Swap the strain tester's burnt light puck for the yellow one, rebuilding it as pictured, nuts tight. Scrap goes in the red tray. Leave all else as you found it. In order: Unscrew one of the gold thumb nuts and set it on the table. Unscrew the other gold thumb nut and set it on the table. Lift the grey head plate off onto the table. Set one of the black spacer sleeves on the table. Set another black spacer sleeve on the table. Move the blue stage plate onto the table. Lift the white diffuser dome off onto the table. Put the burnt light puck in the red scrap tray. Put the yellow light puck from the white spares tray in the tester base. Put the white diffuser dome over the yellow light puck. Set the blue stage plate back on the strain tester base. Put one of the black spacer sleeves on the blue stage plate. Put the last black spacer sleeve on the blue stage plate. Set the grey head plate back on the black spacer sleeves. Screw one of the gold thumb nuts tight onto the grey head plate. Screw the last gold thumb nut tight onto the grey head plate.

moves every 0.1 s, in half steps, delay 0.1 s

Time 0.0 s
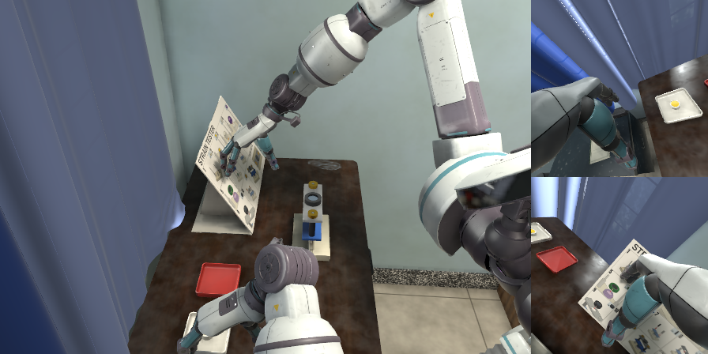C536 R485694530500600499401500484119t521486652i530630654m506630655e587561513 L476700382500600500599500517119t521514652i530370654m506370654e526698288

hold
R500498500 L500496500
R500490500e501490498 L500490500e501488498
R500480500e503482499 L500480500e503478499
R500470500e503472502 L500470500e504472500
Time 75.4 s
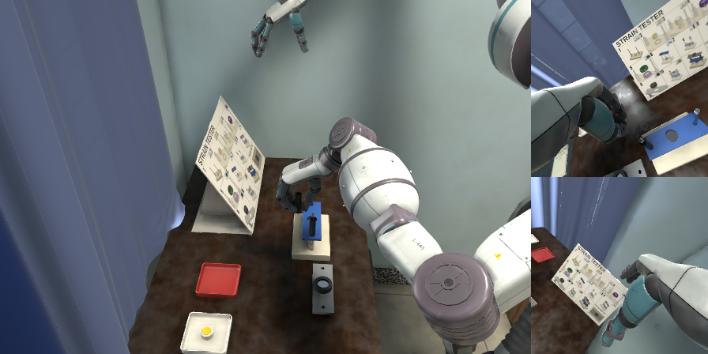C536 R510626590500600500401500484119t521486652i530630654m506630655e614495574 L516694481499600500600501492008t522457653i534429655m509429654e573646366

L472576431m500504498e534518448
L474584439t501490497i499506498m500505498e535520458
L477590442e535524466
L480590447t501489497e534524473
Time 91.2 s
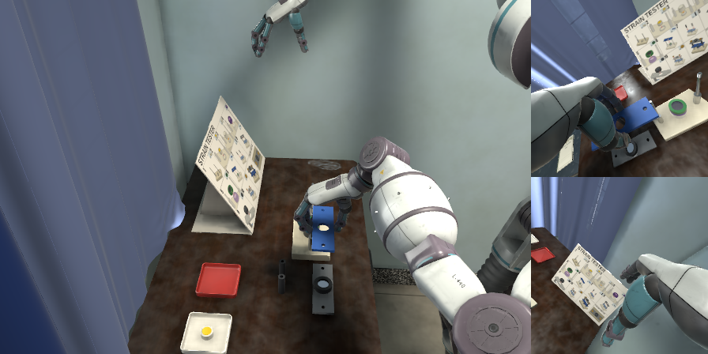C536 R510626590500600500401500484119t521486652i530630654m506630655e614495574 L532696463498600500600502492049t521477653i533408655m509408654e584648347

L502598460e542528471
L501598473e537530484
L502592485e530532496
L500578492e523528502
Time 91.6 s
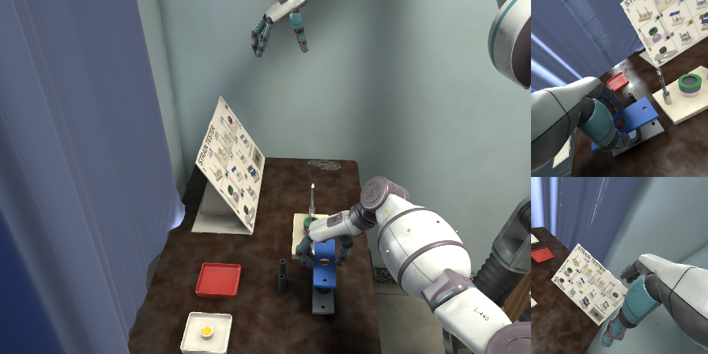C536 R510626590500600500401500484119t521486652i530630654m506630655e614495574 L533716453499600500600501492049t521477653i533408655m509408654e593653339

L499558496e516522504
L500542500t501487498i500506499m499506499e509514504
L501522502t500496500i500502500m500502500
L500506500t500501500i500499500m500499500
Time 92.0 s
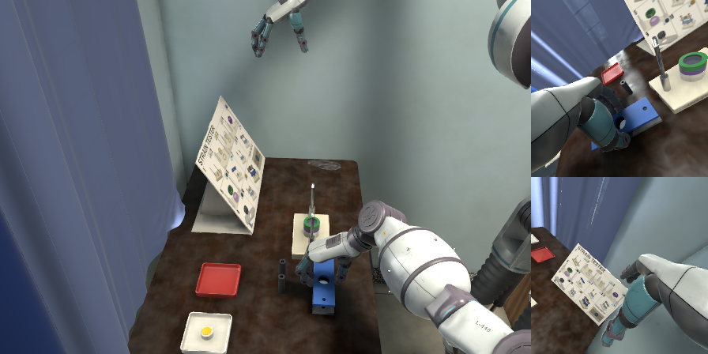C536 R510626590500600500401500484119t521486652i530630654m506630655e614495574 L533730452499600500600501492049t521477653i533408655m509408654e596658340

hold
Li500499500m500499500
L500500500t500501500i500499500m500499500
Lt500503500i500497500m500497500
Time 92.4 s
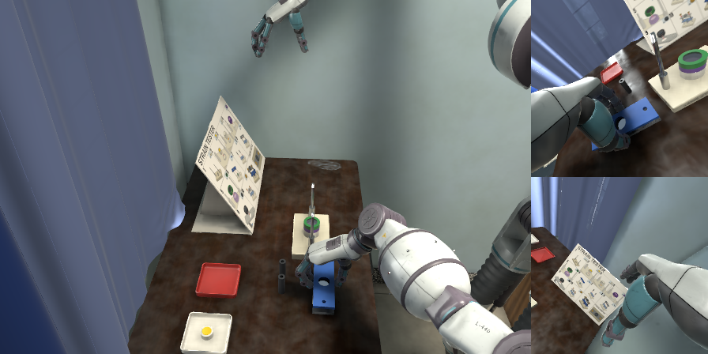C536 R510626590500600500401500484119t521486652i530630654m506630655e614495574 L533731452499600500600501492053t521479654i534406655m509406654e597658341

Lt500507500i500493500m500493500
Li500493500
Lt501504500
Lt501501500
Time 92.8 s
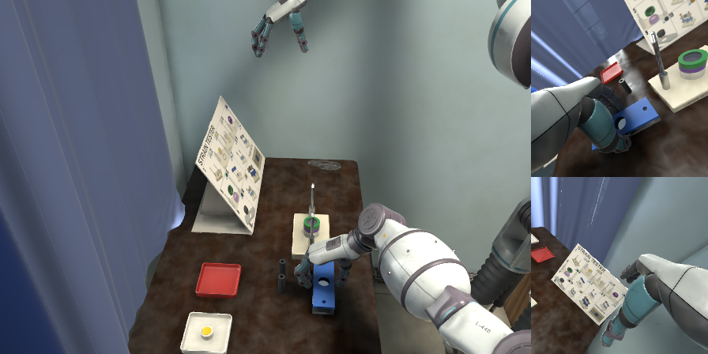C536 R510626590500600500401500484119t521486652i530630654m506630655e614495574 L533731452499600500600501492064t521485654i534400655m509400655e597658341

L500498500
L500482500
L501464502t500498500i500502500m500502500
L500442508t500499500i500500499m500501500
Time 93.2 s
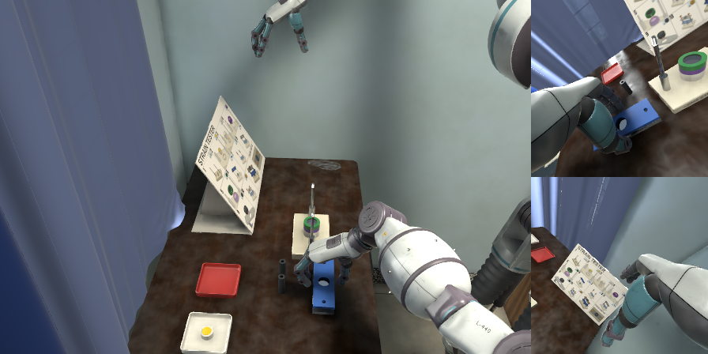C536 R510626590500600500401500484119t521486652i530630654m506630655e614495574 L533728452498600500600502492066t522486654i534399655m509399655e597658340

L501428518t500495500i500502500m500502500e474476505
L497420538t500499500i500501500e460474523
L496418557t500499500e453480543
L498420571t500493499i500504499m500505499e449486557
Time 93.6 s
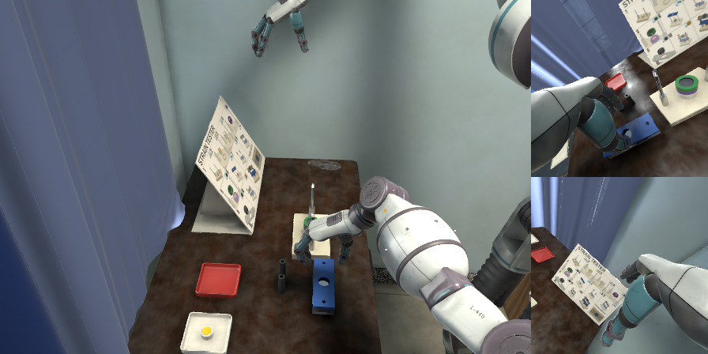C536 R510626590500600500401500484119t521486652i530630654m506630655e614495574 L532713458498600500600502492062t522483654i534401655m509401655e591654342

L497426575t500499500i500501500m500502500e447486567
L495438584t500496500i500502500m500502500e448492579
L493450593t500502500i500500501m500499500e449494590
L497470600m500499500e455500598
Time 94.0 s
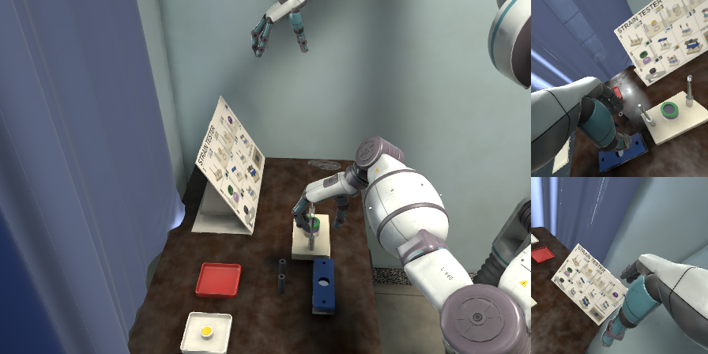C536 R510626590500600500401500484119t521486652i530630654m506630655e614495574 L531698475499600500600501492056t522479653i534403655m509403654e580651356

L496484604e464504602
L494494597e475504595
L497498583i500500499e482504581
L497500561e488502559
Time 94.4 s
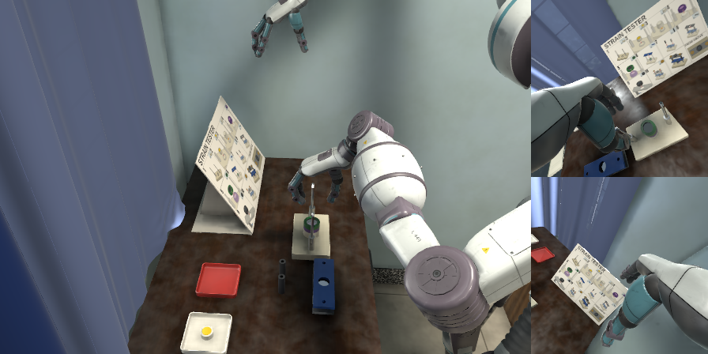C536 R510626590500600500401500484119t521486652i530630654m506630655e614495574 L530695496499600500600501492058t522481653i534403655m509403654e572651377

L498500540e494502539
L499498519
hold
hold
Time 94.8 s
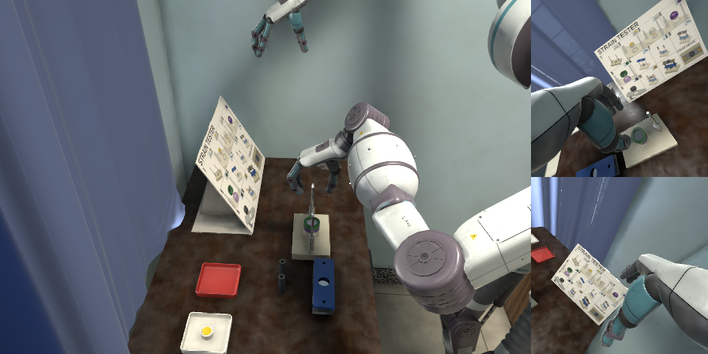C536 R510626590500600500401500484119t521486652i530630654m506630655e614495574 L529695504499600500600501492058t522481653i534403654m509403654e570652387

hold
hold
L498516499
L498530499
L499548498
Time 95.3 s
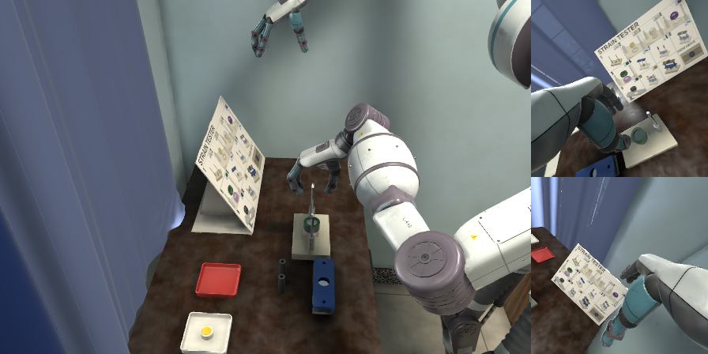C536 R510626590500600500401500484119t521486652i530630654m506630655e614495574 L529696504499600500600501492058t522481653i534403654m509403654e571652386

L500560500e514520498
L500572500e516524498
L500574500e518526499
L500578500e521528501
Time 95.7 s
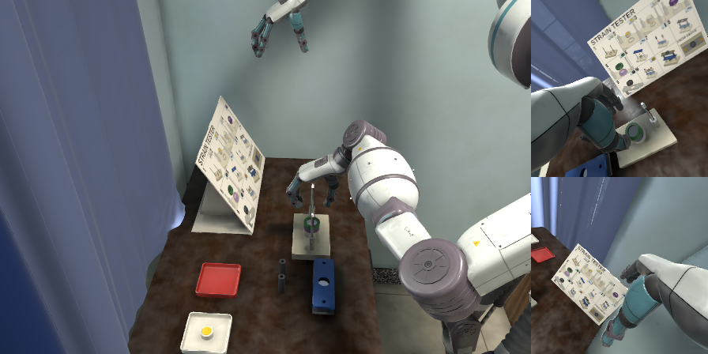C536 R510626590500600500401500484119t521486652i530630654m506630655e614495574 L529708503499600500600501492058t522481653i534403654m509403654e574657386

L500574500e521526503
L500570500e519526503
L500562500t500498500i500501500m500502500e517522504
L502548499t500495500i500504500m500505500e513516503
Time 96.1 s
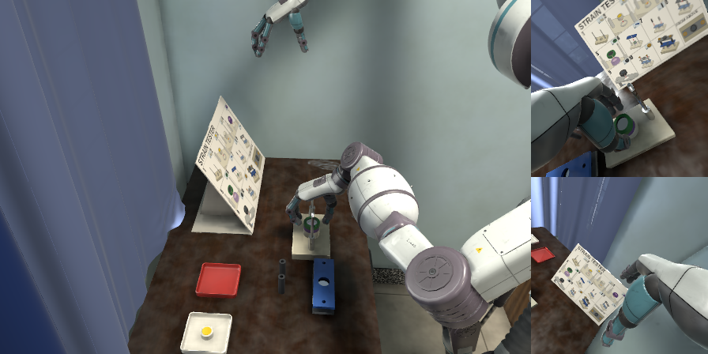C536 R510626590500600500401500484119t521486652i530630654m506630655e614495574 L529724503499600500600501492058t522481653i534403654m509403654e578662387

L500530500e509510502
L500518500t500496500i500504500m500505500e504508501
Lt500496500i500504500m500505500e502504499
L500500500i500504500m500505500
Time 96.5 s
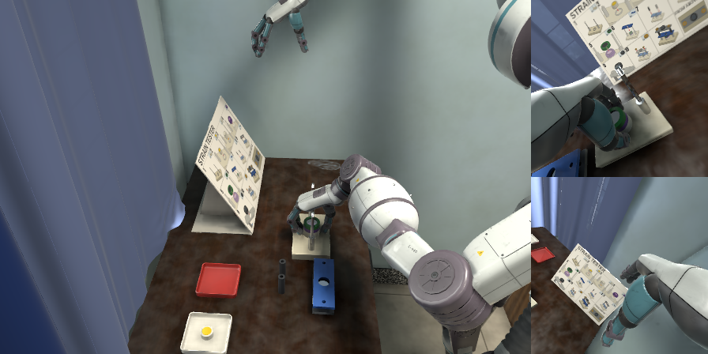C536 R510626590500600500401500484119t521486652i530630654m506630655e614495574 L529732503499600500600501492049t522477653i534407654m509408654e580665388

Lt500496500i500504500m500505500
Lt500501500i500504500m500499500
L500500500t499500500i500499500m500501500
Lt500494499i500501500m500503499
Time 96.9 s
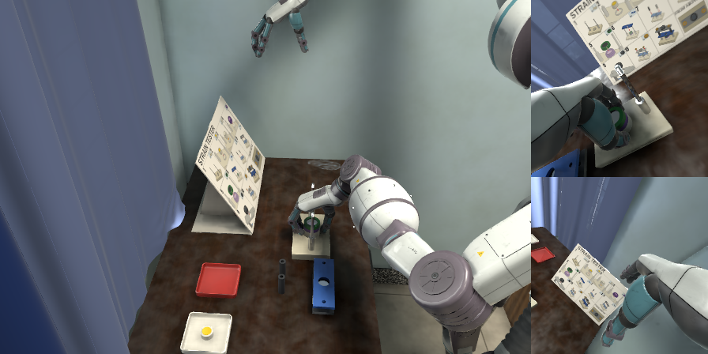C536 R510626590500600500401500484119t521486652i530630654m506630655e614495574 L529732503498600500600502492043t522475653i534411654m509411655e580665388

Lt501488498i500503499m500506498
Lt501485497i499506499m500507498
L500496500
L500490500i499506499m499508498
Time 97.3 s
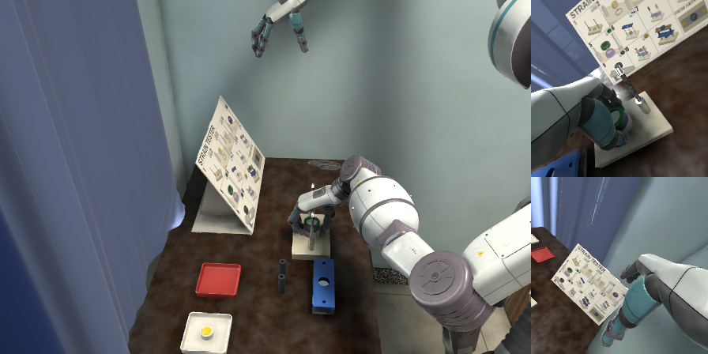C536 R510626590500600500401500484119t521486652i530630654m506630655e614495574 L529732503498600500600502492041t522473653i534411654m509412654e580665388

L500476500
L500462500
L500442500m500507498e484478496
L500428500e478470495
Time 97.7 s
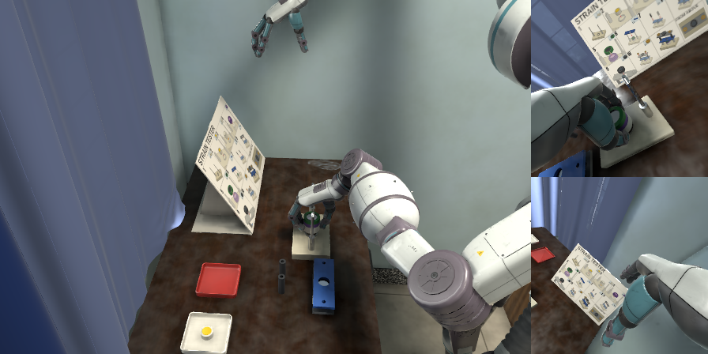C536 R510626590500600500401500484119t521486652i530630654m506630655e614495574 L529726503498600500600502492040t522472653i533411654m508412654e579664387

L498420501e476470496
L500420500e479472499
L500418500e477470500
L500416500e478466502
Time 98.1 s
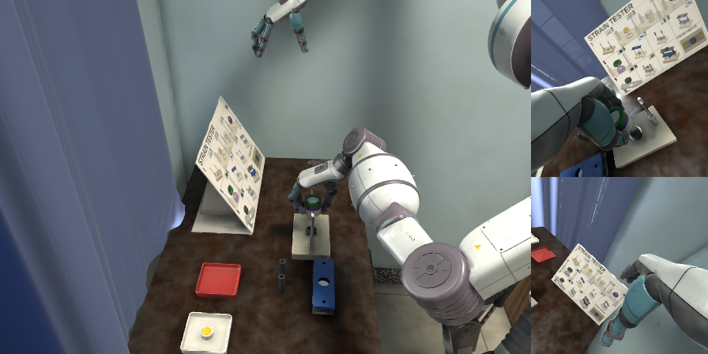C536 R510626590500600500401500484119t521486652i530630654m506630655e614496574 L529709503498600500600502492041t522472653i533411654m509412654e575658386

L499422496e479470499
L494426485e481468490
L482452455e492476461
L468480424e505482431
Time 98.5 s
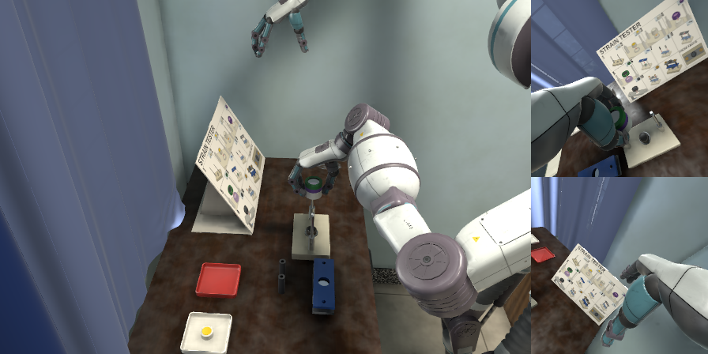C536 R510626591500600500401500484119t521486652i530630654m506630655e614495574 L528692501498600500600502492040t522472653i533411654m509412654e570651385

L463502404e514488412
L459512399e520488408
L460522401e527492412
L461532405e532494417
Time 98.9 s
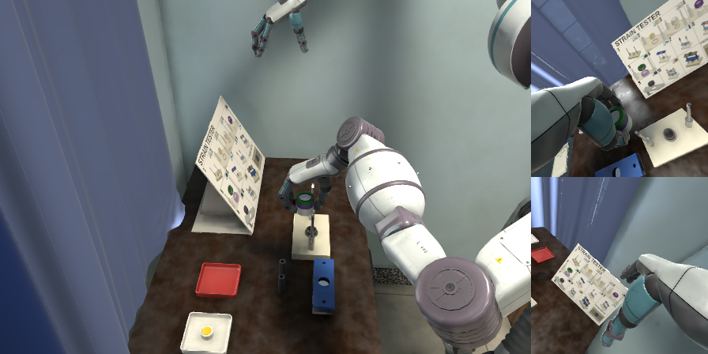C536 R510626590500600500401500484119t521486652i530630654m506630655e614496574 L520693480498600500600502492040t522472653i533411654m509412654e573648368

L464544410e534498425
L465554414e536502433
L466560418e538506441
L467562420e538506447
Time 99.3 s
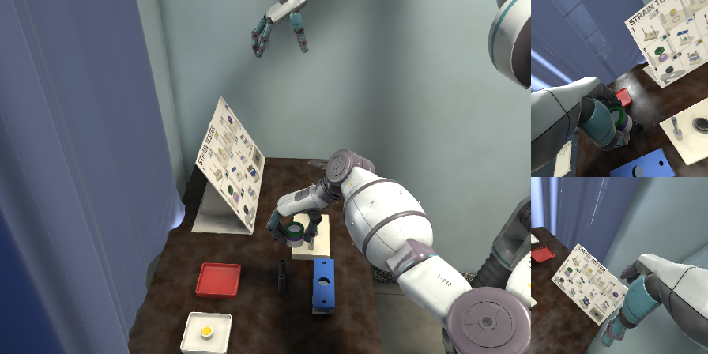C536 R510626590500600500401500484119t521486652i530630654m506630655e614496574 L513703461499600500600501492040t522472653i533411654m509412654e580648351

L469566419e537506451
L469568421e536508456
L474576430e533512467
L479584443e530520480
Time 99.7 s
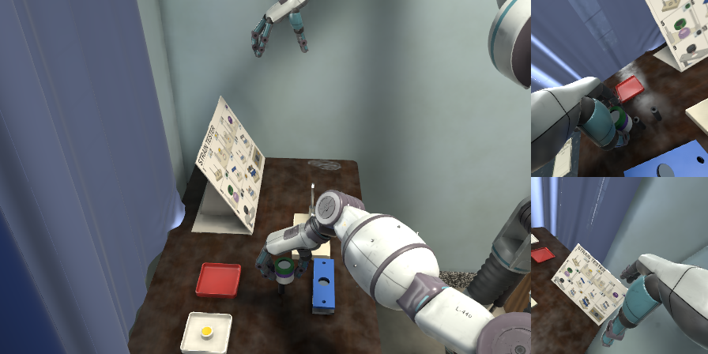C536 R510626590500600500401500484119t521486652i530630654m506630655e614495574 L506718444499600500600501492040t522472653i533411654m509412654e588649341

L487582464e523524494
L491574482e516526506
L497558495t499487498i500507499e511522510
L500540500e508518508
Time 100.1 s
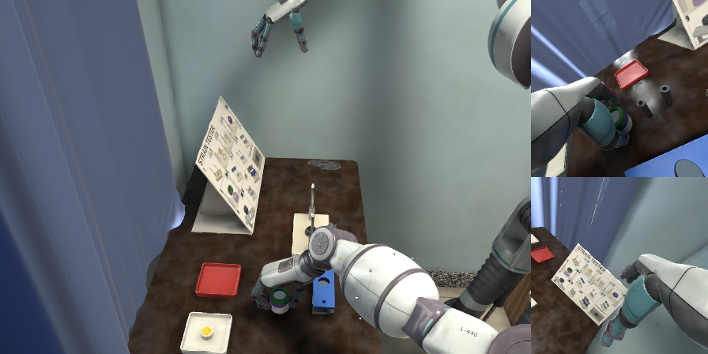C536 R510626590500600500401500484119t521486652i530630654m506630655e614495574 L504735437499600500600501492040t522472653i533411654m509412654e593653340

L501520502e505510505
Le502502501
hold
hold
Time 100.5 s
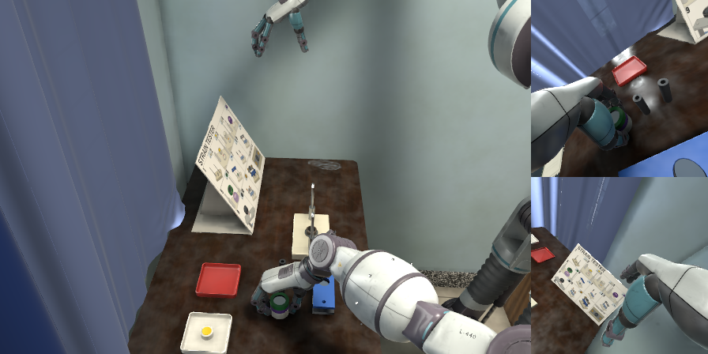C536 R510626590500600500401500484119t521486652i530630654m506630655e614495574 L504738437499600500600501492040t520473653i534412654m509412654e594655341

hold
L500504500
L500500500t502487497
hold
hold
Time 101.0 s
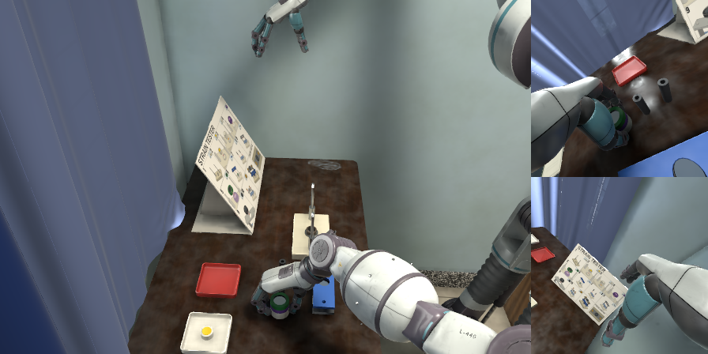C536 R510626590500600500401500484119t521486652i530630654m506630655e614495574 L504738437499600500600501492040t521473653i534412654m509412654e594655341

hold
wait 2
Lt501492499i499503499m500504499
L500498500t500499500i500501500m500501500
Lt500501500i500499500m500499500
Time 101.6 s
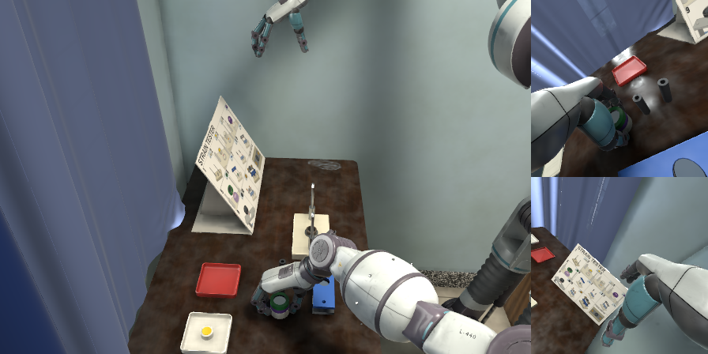C536 R510626590500600500401500484119t521486652i530630654m506630655e614495574 L504738437499600500600501492041t521473653i534411654m509412654e594655341

hold
Lt500501500i500499500m500499500
L500496500i500499500m500499500
L500482500t500504500i500495500m500495500
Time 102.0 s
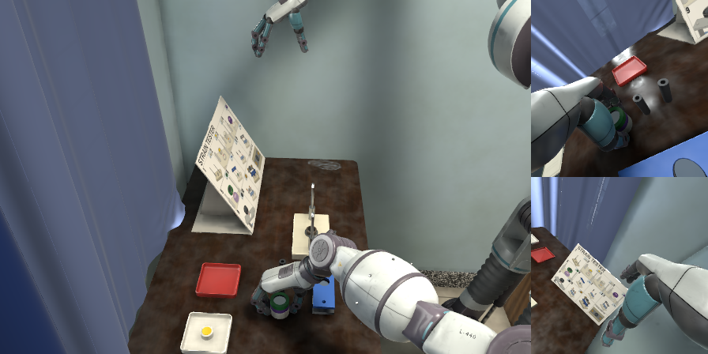C536 R510626590500600500401500484119t521486652i530630654m506630655e614495574 L504738437499600500600501492045t521475653i534410654m509411654e594655341

L500464500t500505500i500494500m500493500
L500442500
L503426503t500497500i499502500m500503500e488468485
L509420520t501494500i499505500e482470492
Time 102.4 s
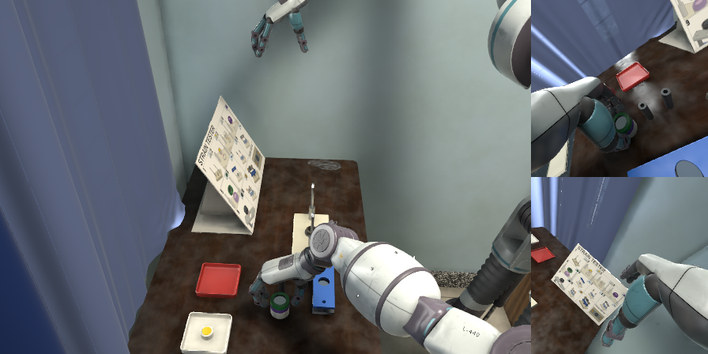C536 R510626590500600500401500484119t521486652i530630654m506630655e614495574 L504728437498600500600502492055t521480653i534404654m509404654e593653339

L517426541e477478508
L527436563t501500500i500500501m501500500e472492526
L529438579t500497500i500501500m500502500e467496540
L535444588t500501500m500501500e464500551
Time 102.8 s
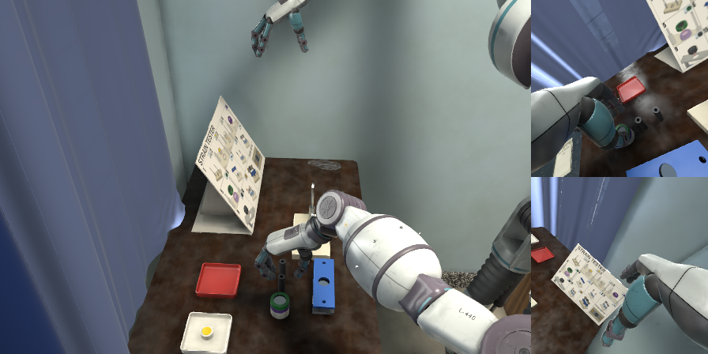C536 R510626590500600500401500484119t521486652i530630654m506630655e614495574 L508713447498600500600502492046t522475653i533408655m509409654e589648340

L535444586t500499500e463498555
L535446586t500494499i500504499m500503499e464498561
L535450588t500501500i500499500m500500501e464500567
L536458592t500496500i500502500m500502500e463502574
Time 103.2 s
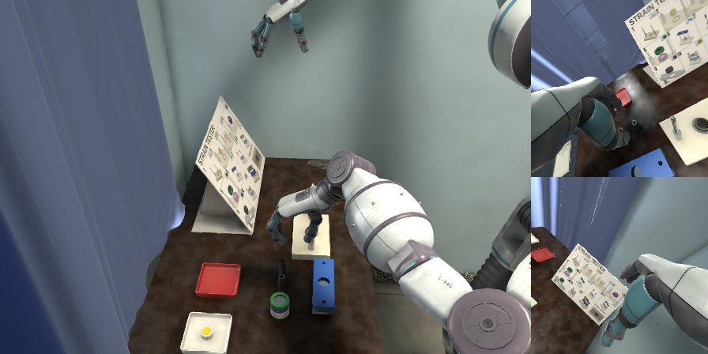C536 R510626590500600500401500484119t521486652i530630654m506630655e614495574 L515701466498600500600502492040t522471653i533411654m509412654e581648352

L539470595t500502501i500499501m500499501e467506581
L538480598t500497500i500501500m500502499e473510586
L538488598t500502500m500499500e477512588
L538498589t500501500e484514583
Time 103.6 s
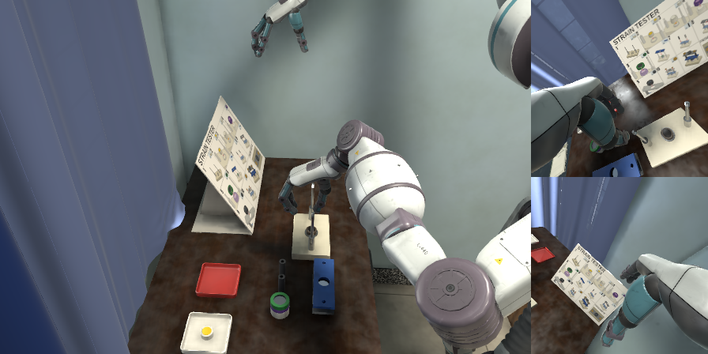C536 R510626590500600500401500484119t521486652i530630654m506630655e614495574 L523695487499600500600501492039t522471653i533411654m509412654e574649368

L533498578m500499500e488510573
L523498558e494506555
L516500537e497506536
L506500517e498504517
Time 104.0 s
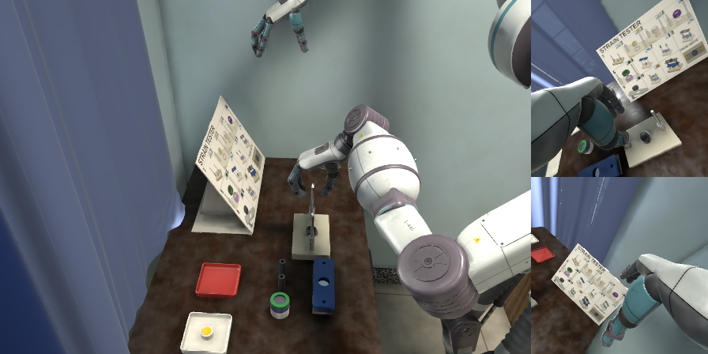C536 R510626591500600500401500484119t521486652i530630654m506630655e614495574 L529695502499600500600501492041t522472653i533412654m509411654e571652384

Le499502504
hold
hold
hold
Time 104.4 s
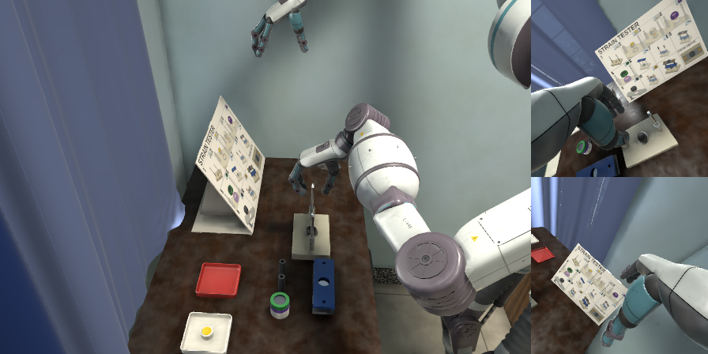C536 R510626590500600500401500484119t521486652i530630654m506630655e614495574 L529695503498600500600502492041t522473653i533412654m509411654e571652386

hold
L498518501
L498540501
L500564500e516522498
L500578500e518526497
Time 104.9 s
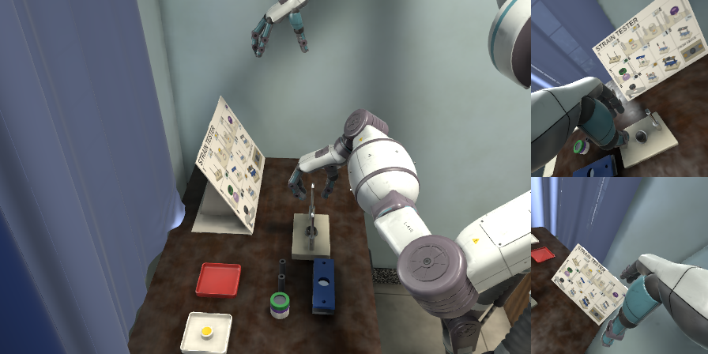C536 R510626590500600500401500484119t521486652i530630654m506630655e614495574 L529700504499600500600501492041t522473653i533411654m509411654e572654386

L498586501e522530498
L502590499e525534502
L500586500e523532502
L502582499t500498500m500501500e521528503
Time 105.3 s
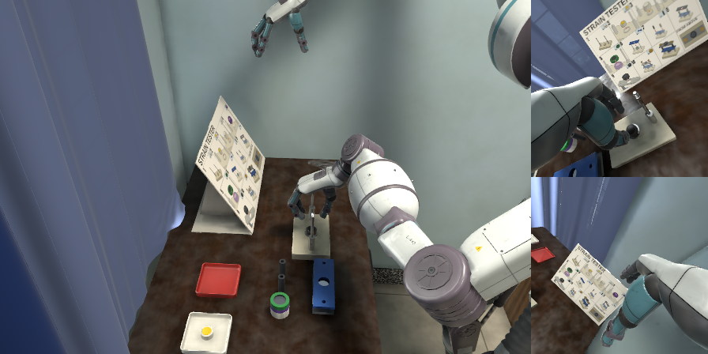C536 R510626590500600500401500484119t521486652i530630654m506630655e614495574 L529719503499600499600501492041t522473653i533411654m509411654e576660387

L500564500502498501500t500495500i500504500m500505500e517522504
L498540501
L502522501t500496500m500505500
L502510499500500500500t500496500i500504500m500505500
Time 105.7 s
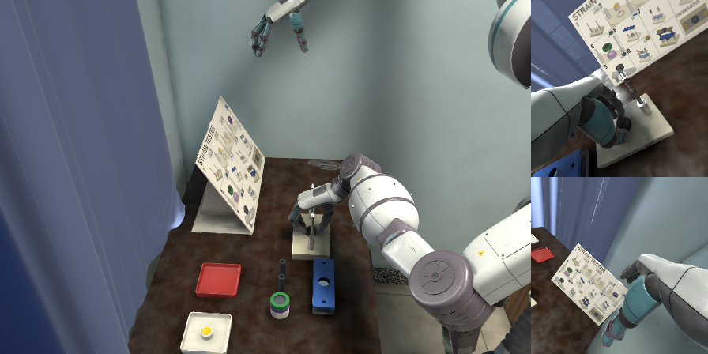C536 R510626590500600500401500484119t521486652i530630654m506630655e614495574 L529731504498600500600502492033t522468653i533415654m509416654e580665388

Lt500496500
Lt500496500i500504500m500505500
Lt499501500i500504500m500501500
Li500504500m500499500
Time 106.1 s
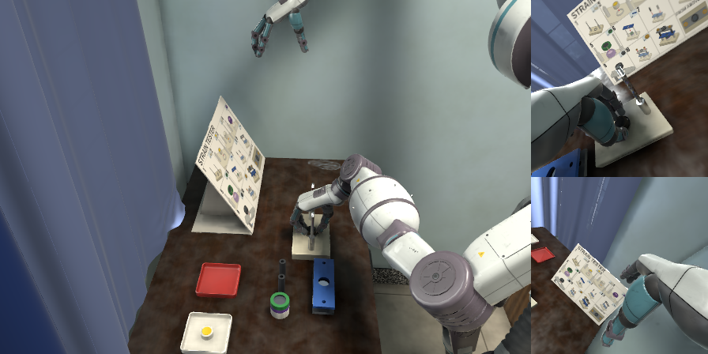C536 R510626590500600500401500484119t521486652i530630654m506630655e614495574 L529732503498600500600502492026t522465653i533419654m509420655e580665388

Lt500496499i500499500m500501499
Lt501490498i500501500m500504499
Lt501491498i500500499
L500498500i500502499
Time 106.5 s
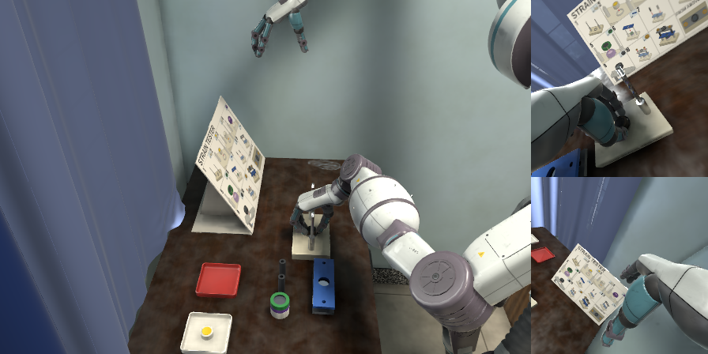C536 R510626590500600500401500484119t521486652i530630654m506630655e614495574 L529732503498600500600502492024t522464653i534419655m509420654e580665388

L500496500t500493498i499503499m500505498
L498492501t500492498i499504499
L498488501t501491498
L500476500i500504499
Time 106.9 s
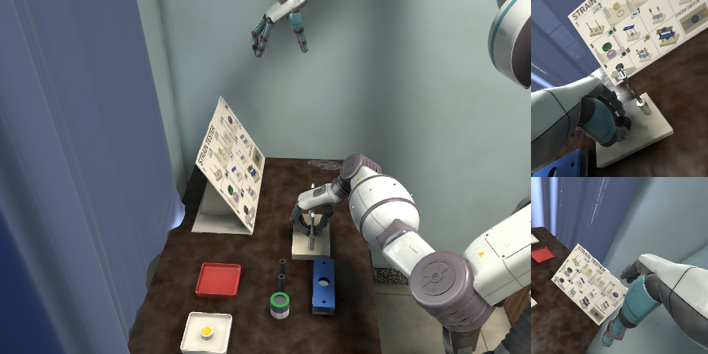C536 R510626590500600500401500484119t521486652i530630654m506630655e614495574 L529730503498600500600502492024t522464653i533419654m509420654e580665388

L502462499m499505498
L500444500t500490498e482478494
L500430500m500506498e478470495
L500420500t500489497i499505499m500506498e478470495
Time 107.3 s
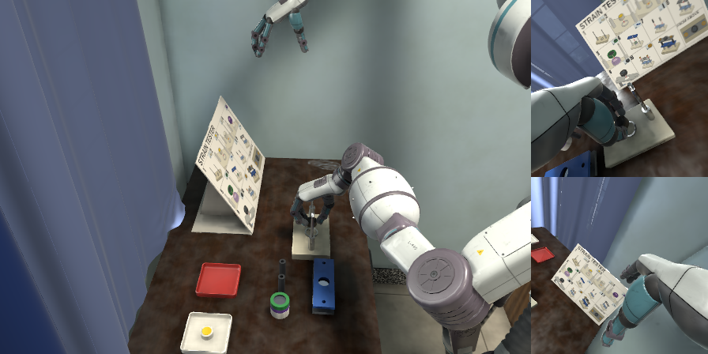C536 R510626590500600500401500484119t521486652i530630654m506630655e614495574 L529721503498600501600502493023t522463653i534419654m509420654e578663387

L500418500t501488497i499506499m500507498e479470499
L502420501e478470502
L498418501e476468502
L495422497e477468500
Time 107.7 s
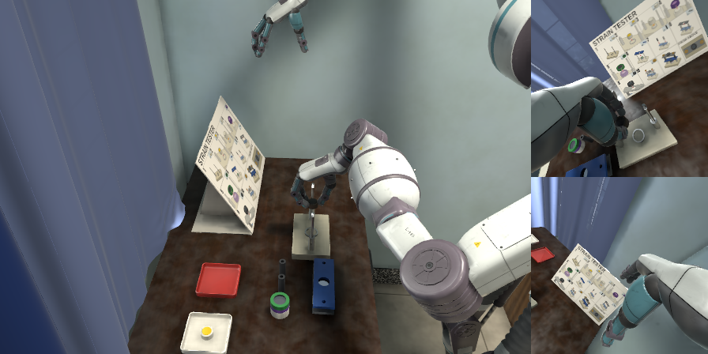C536 R510626590500600500401500484119t521486652i530630654m506630655e614495574 L529703503498600501600502493023t522463653i533419654m509421654e574656386

L483428490
L454456473
L424488454e492476463
L411512444e497480457
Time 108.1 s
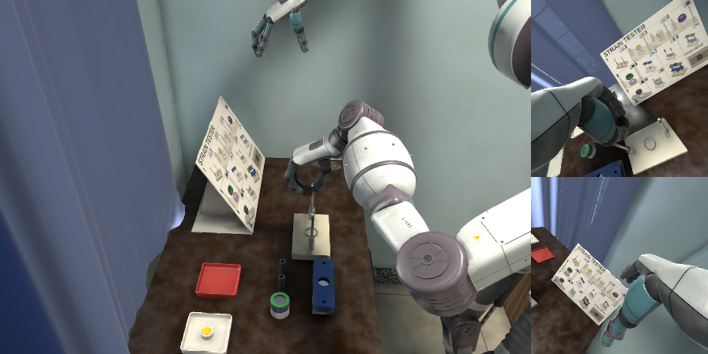C536 R510626591500600500401500484119t521486652i530630654m506630655e614495574 L522691499498600500600502492023t522463653i533419654m509421654e570650384

L406518442e500484459
L409530445e503490464
L414538446e505496470
L417544449e507500478
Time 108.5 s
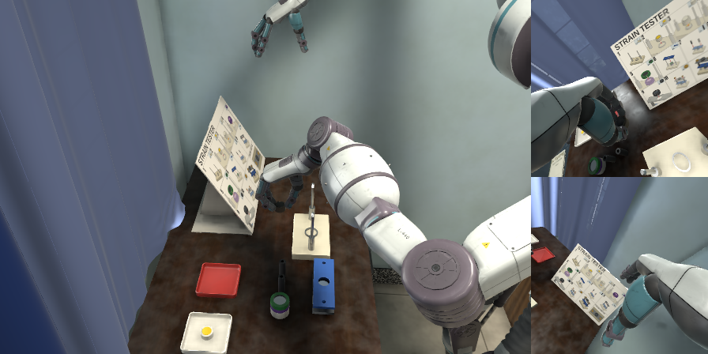C536 R510626590500600500401500484119t521486652i530630654m506630655e614495574 L503696487499600500600501492023t522463653i533419654m509421654e569646376

L417550449e506502482
L417554449e505502488
L419556449e504504493
L419554449e504504499
